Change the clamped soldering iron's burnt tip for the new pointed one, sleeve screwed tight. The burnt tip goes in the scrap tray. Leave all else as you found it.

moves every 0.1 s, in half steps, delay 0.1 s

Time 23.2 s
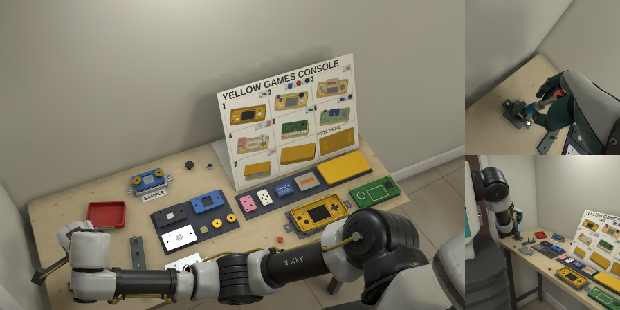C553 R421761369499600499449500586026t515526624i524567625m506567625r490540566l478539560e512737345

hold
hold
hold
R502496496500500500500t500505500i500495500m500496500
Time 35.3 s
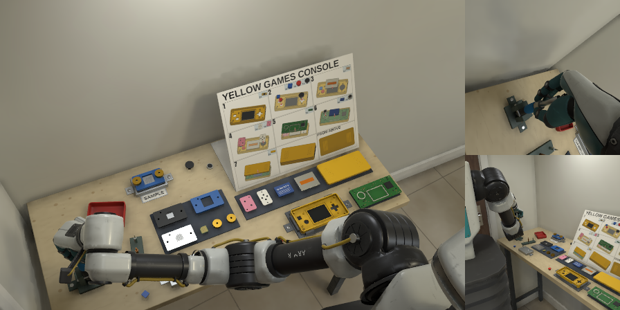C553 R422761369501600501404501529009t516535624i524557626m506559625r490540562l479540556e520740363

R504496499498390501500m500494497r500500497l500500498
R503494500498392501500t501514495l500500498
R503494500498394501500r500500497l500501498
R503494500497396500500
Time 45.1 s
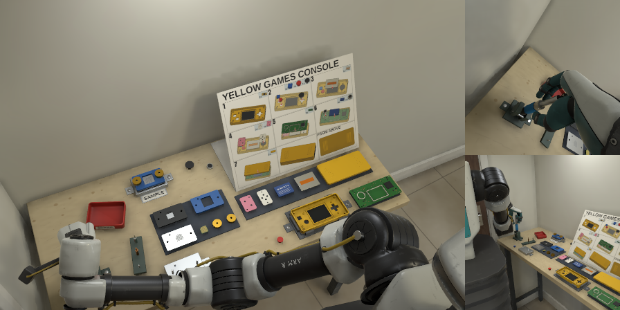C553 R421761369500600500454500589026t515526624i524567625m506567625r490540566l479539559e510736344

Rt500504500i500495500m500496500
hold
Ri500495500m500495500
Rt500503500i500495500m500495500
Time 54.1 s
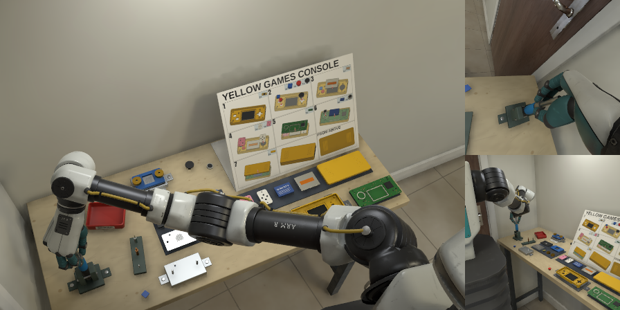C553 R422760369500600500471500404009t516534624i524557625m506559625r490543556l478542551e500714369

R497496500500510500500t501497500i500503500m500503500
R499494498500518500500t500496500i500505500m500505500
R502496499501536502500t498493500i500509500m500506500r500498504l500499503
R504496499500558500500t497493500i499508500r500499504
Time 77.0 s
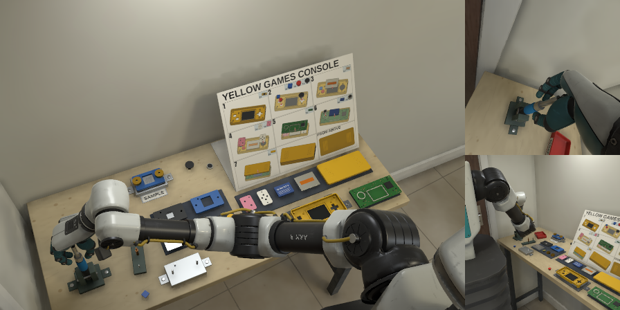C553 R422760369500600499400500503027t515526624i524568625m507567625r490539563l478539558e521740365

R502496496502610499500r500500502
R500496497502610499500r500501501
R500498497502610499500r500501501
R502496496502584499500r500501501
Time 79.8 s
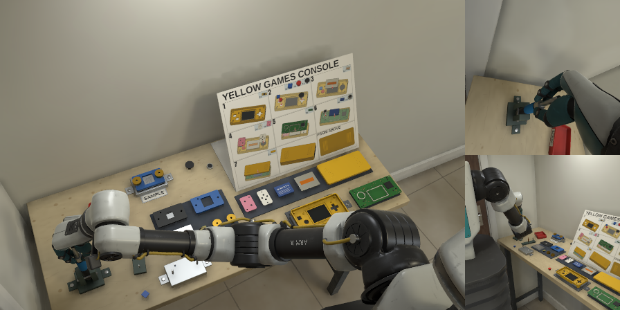C553 R422760369501600501401501484008t516535624i524557625m507559625r491541557l479540552e520737371

R502496499498394501500
R501494502497400500500
R500494500497408500500r500501499l500501499
R500496500498416501500
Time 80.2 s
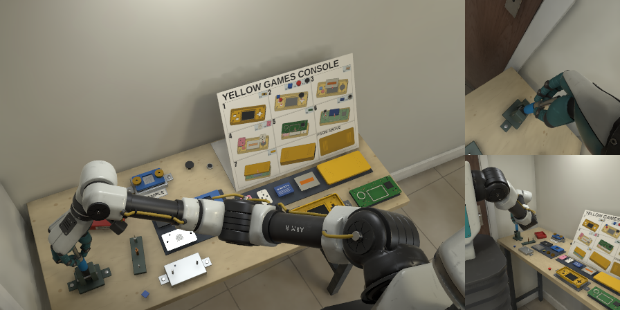C553 R422760369501600500434501425008t516535624i524557625m507559625r490542557l478541551e512726375

R500494500500424500500
R502492499500446500500
R502490499500468500500
R502490499500486500500
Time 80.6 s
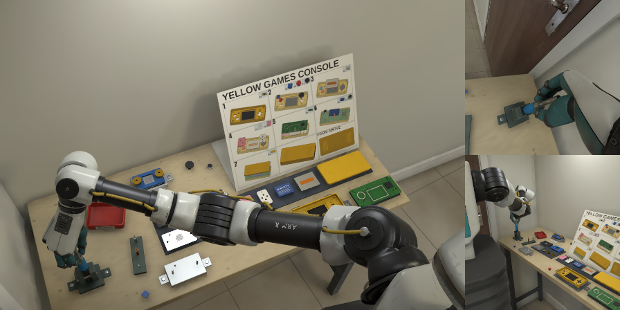C553 R422760370500600500469500405008t516535624i525557625m507559625r490542556l478542551e501715370

hold
hold
Rt499514495r500501500
R502490496500504500500t499507498i499496499m500497499
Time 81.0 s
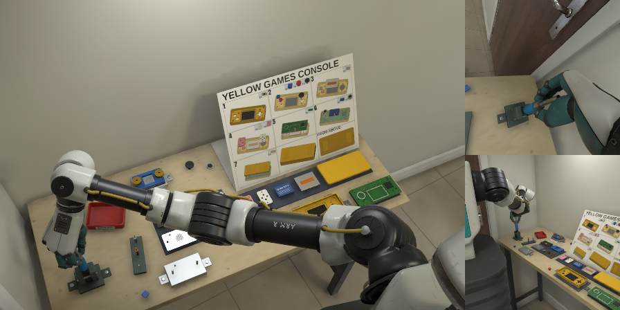C553 R421760370500600500471500404008t516535624i525557625m507559625r490542556l478542551e501714369

R502492496500512500500t500499500i500501500m500501500r500499500
R502492499501536502500t500498500i500503500m500503500r500499500
R502494499501560502500t500497500i500505500m500504500
R506496498500574500500t500493500i500509500m500508500r500499502l500499502
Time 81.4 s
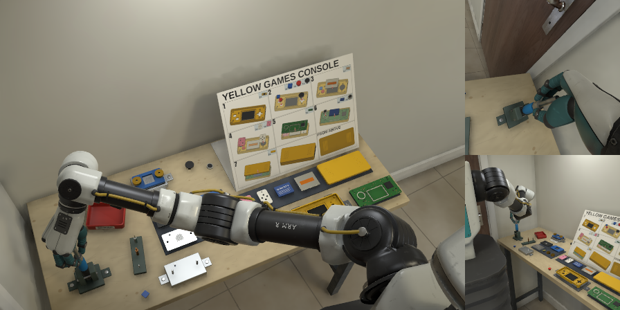C553 R421759370500600501450500413015t516531624i525561625m507562626r490542556l478542550e507721373

R505498496499584498500t499493500i499508500m500506500r500499503l500499503
R503498497500594500500t499496500i499505500r500499507l501498506
R502498496500604500500i499501500l501499503
R502498496500608500500l500500502
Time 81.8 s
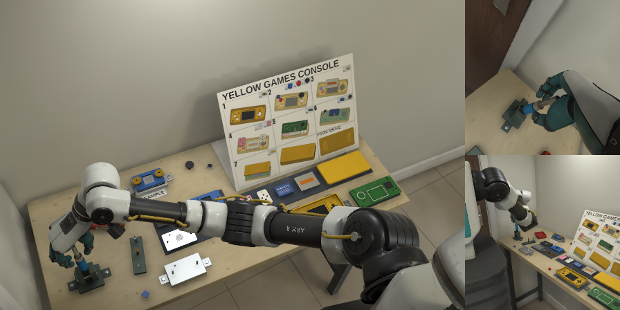C553 R421760369501600500409501460027t515526624i524568625m507568626r490540562l479540556e519733375

R502498496500610500500t500501500r500500502l500500502
R502498496501612502500r500500502
R503500497502612499500r500500502
R503500497502612499500r500500502l500500502
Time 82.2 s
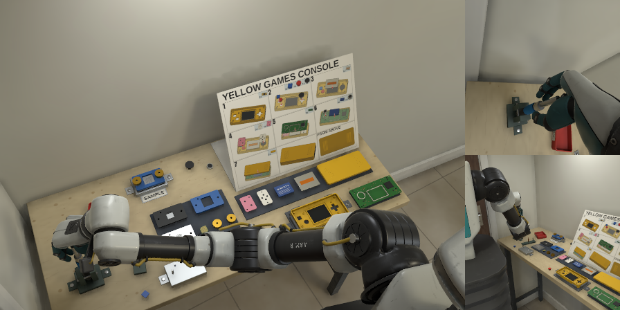C553 R422760369500600499406500535026t515526624i524568625m507568626r490540565l478540558e519741360

R502498496502610499500
R502498496502608499500
R502496496503578497500l501499501
R503496497503536497500
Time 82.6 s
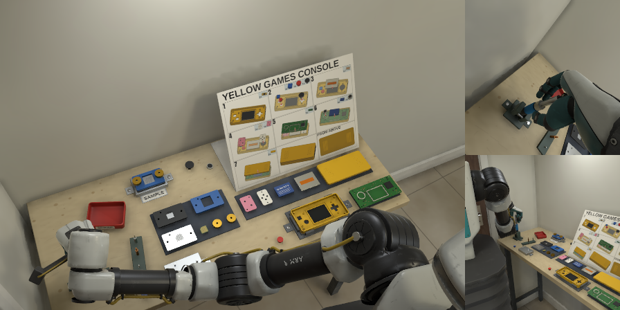C553 R421760369499600499450500587026t515526624i524568625m507568626r490540566l478540559e511736345

hold
hold
R503496497500500500500
hold
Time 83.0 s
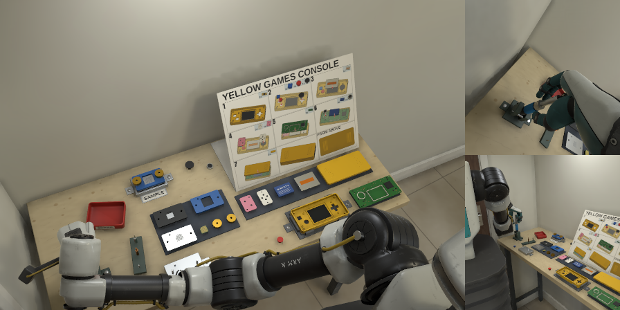C553 R422760369500600500453500588026t515526624i524568625m507568626r490540566l479539560e510736344

hold
R502496499t500505500i500495500m500494500
hold
Rt500505500i500495500m500494500
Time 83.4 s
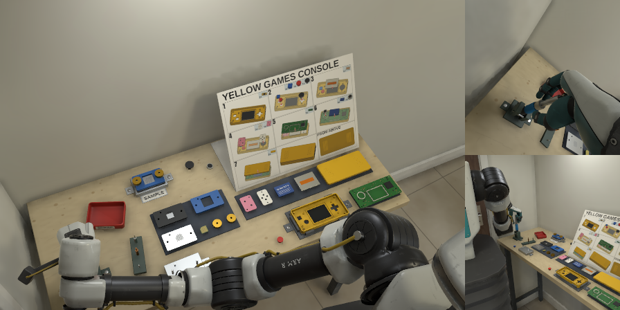C553 R421760369500600500453500588019t515530624i524564625m507563626r490540566l479539560e510736344

Rt500505500i500495500m500494500
Rt500504500i500495500m500499499
Rt500504500i500495500
Rt499500500i500494500
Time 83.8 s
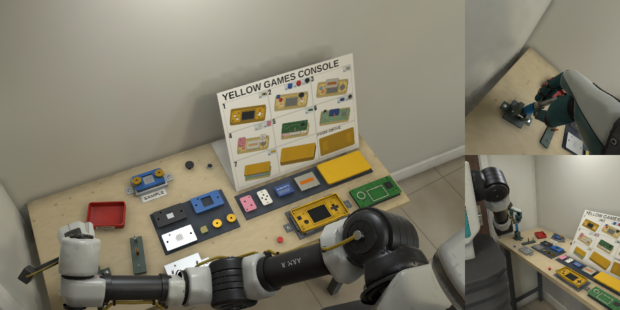C553 R421760369500600500453500588012t515534625i524559626m507562626r490540566l479539560e510736344

Rt500505498i499498499m499495499r500500499
Rt501511497i499496498m499492498r500500497l500500498
Rt501512496i499496497
R504496499500484500500i499495498r500500497l501500497
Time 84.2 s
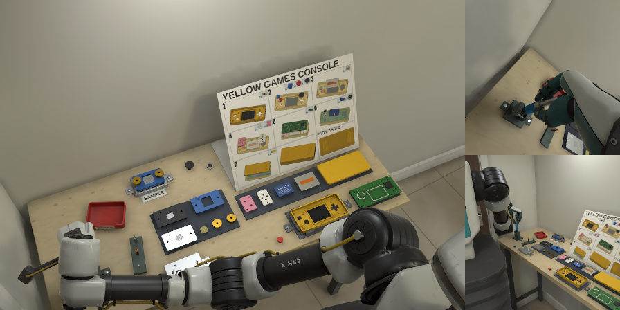C553 R421760369500600500453500588009t515535624i524558625m506560626r490540564l479539558e510736344

R503496500500446500500r500500497
R503496500500412500500i499494498r500500497l501501497
R503496500500394500500m500493497r500500497
R503496500500392500500t500513496i499493498r500500497l500500498
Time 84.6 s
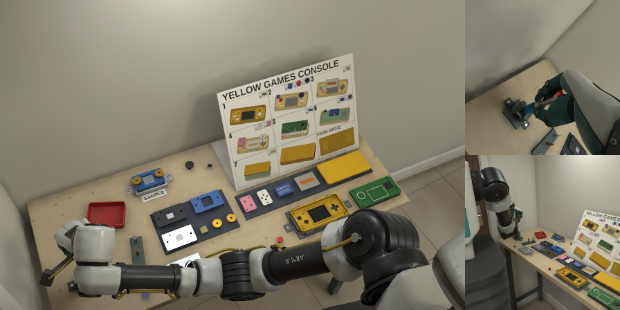C553 R422760369501600500416501554009t516535624i524558625m506560625r490540561l479540555e517740354

R503496500498390501500t501514495i498493498m500492497l500500498
R502496499498390501500t501515495r500501497l500500498
R502496499498388501500l500501498
R501496502498392501500
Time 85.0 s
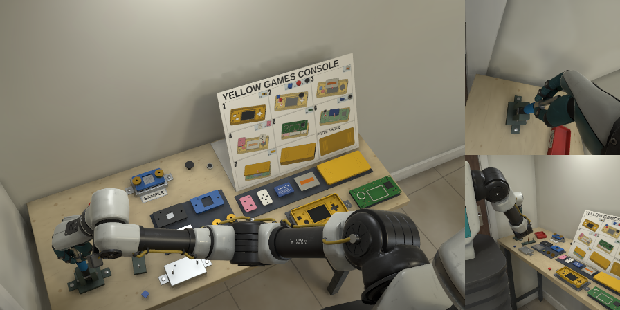C553 R422760369501600501402501480009t516535624i524558625m506559625r491541557l479540552e520736371

R501496502498396501500
R500496500497400500500i499493497r499501499l500501499
R500496500497410500500
R500496500498418501500
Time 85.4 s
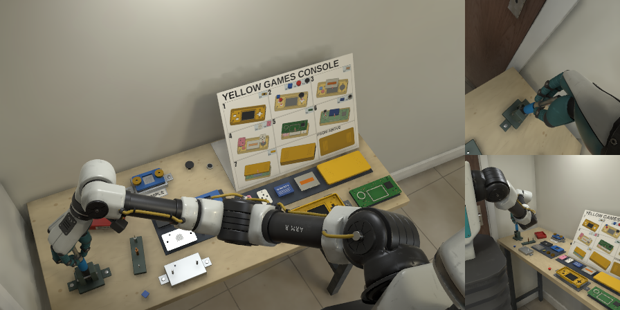C553 R422760370500600500437501423008t516535624i524557625m506559625r490542556l478541551e511725375

R500494500500430500500t500515495r500502499
R500492497500450500500
R500490497500472500500
R502490499500488500500
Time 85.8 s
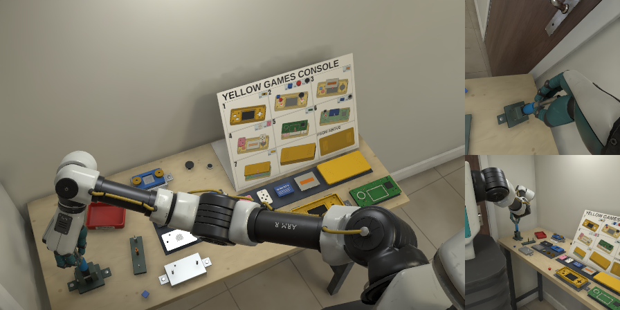C553 R421760370500600500469500405008t516535624i524558625m506559625r490543556l478541551e501715369

hold
hold
hold
R502492496
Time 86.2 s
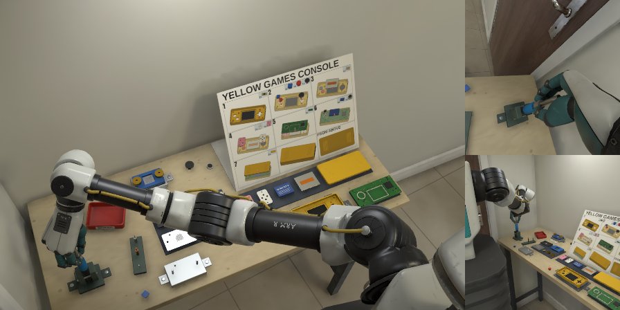C553 R421759370500600500470500404008t516535624i524558625m506559625r490543556l478541551e500714369

R502488496
hold
hold
Rt498515495i498492497m500493497
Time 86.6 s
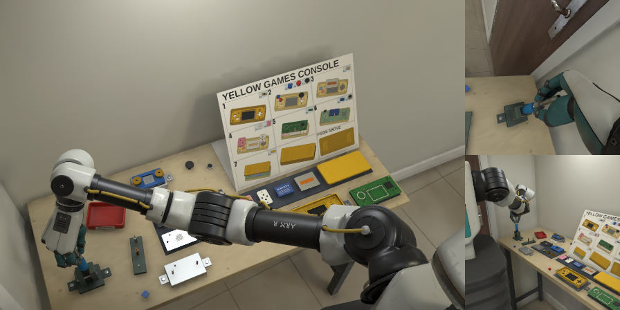C553 R421759370500600500470500404008t516535624i524558625m506559625r490543556l478541551e501714369

hold
hold
R502496496500504500500t500509498i499496499m500496499
R502500496500512500500t501501500i500499500m500499500
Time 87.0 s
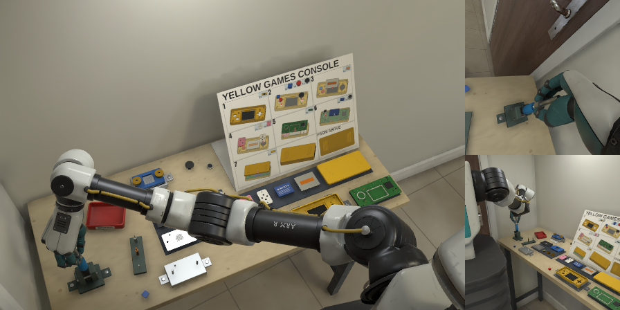C553 R421759370500600500470500405009t515535624i524557625m507559626r490543556l478541551e501714369

R502500499500536500500t501498500i500502500m500502500
R503500497500558500500t500497500i500505500m500504500
R505498496500572500500t499493500i500509500m500509500r500499502l500499501
R505498496500584500500t499493499i499509500m500507499r500498504l500499503
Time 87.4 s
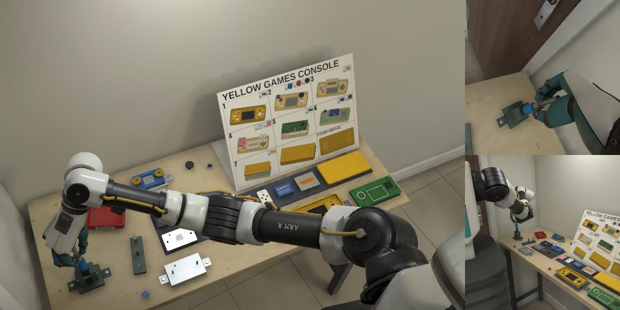C553 R421759369500600501439501420018t516530625i524563625m507564626r490543556l478541551e510724374

R503498497500594500500t499496499i499505500r500497505l500499503
R503498497498602501500m500501500r500499506l501499505
R503498495498608501500
R503498495500610500500r500500503l500500503
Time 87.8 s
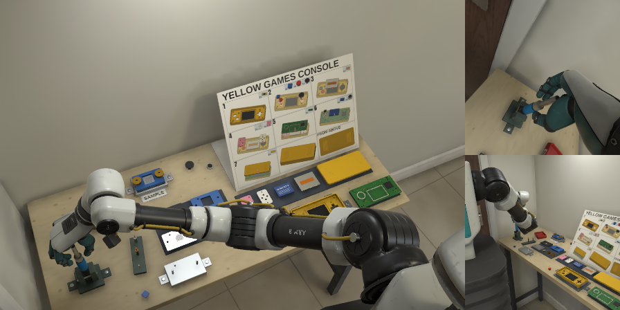C553 R422760369500600500403500478027t515526624i524568625m507568625r490541563l479539556e520736373

R502498496500612500500r500500502l500500502
R500498497502612499500r500500502l500500502
R500498497502612499500r500500502
R502498496502612499500m500499500
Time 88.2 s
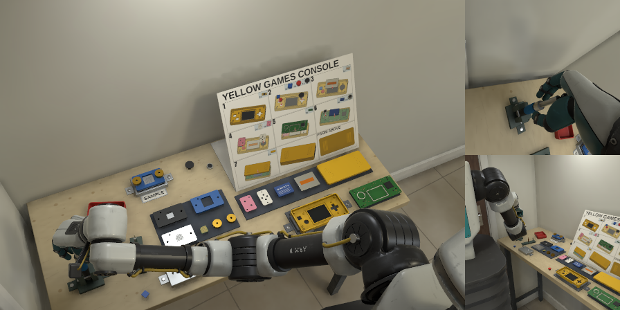C553 R421760369500600499415500552027t515526624i524568625m507568625r490541565l478540559e518740355

R503498497503608497500
R503498497503576497500
R502496496503536497500
hold
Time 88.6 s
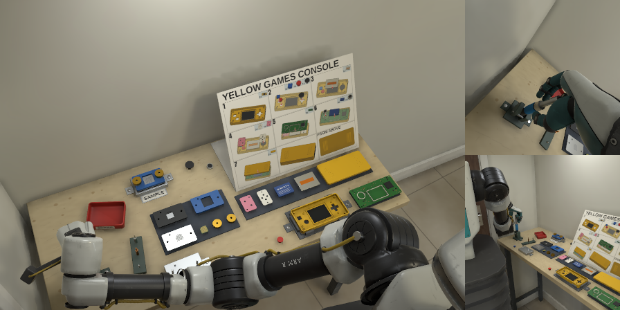C553 R421760369500600500453500588026t515526624i524568625m507567625r490541566l478540559e511736344

hold
R504498499500500500500
hold
hold
